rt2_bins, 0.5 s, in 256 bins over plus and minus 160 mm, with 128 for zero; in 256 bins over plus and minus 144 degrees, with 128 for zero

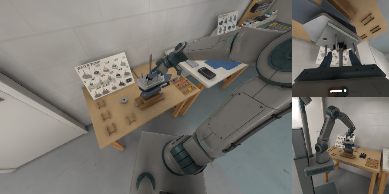R 486 193 311, 9 64 -77, -99 14 0, 54. Base. Head 9 55. Camera -5 161 741, 57 9 -82, 15 -99 0

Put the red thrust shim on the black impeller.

0 124 98 171 128 128 128 130 128 128 128 128 128
